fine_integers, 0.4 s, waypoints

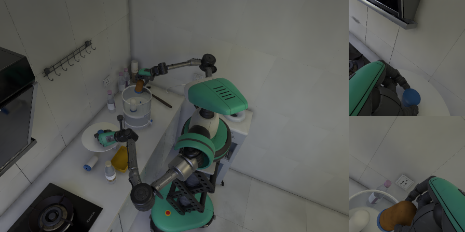R 496 -286 390, 25 -2 -97, 96 -13 25, 26, tips 15 19 124, 15 74 125, 7 45 62, -10 43 56, -22 42 51. L 544 165 346, 63 -51 -58, -63 -77 -1, 18, tips 15 -24 124, 15 -69 125, 6 -45 63, -10 -43 56, -22 -42 51. Base. Camera 25 831 1366, 12 -68 -73, -95 -29 11
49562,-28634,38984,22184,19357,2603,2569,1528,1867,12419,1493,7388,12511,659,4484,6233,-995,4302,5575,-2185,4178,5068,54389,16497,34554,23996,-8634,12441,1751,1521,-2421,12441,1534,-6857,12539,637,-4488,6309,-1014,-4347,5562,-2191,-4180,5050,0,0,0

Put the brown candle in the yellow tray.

49514,-28369,39147,22170,19337,2581,1086,1882,6164,10724,2179,3139,10635,659,4545,6177,-1007,4304,5522,-2171,4207,5044,54337,16693,34579,23966,-8623,12452,233,1688,-4211,11951,1686,-5164,12024,638,-4494,6307,-1026,-4375,5540,-2133,-4135,5083,66,8094,186
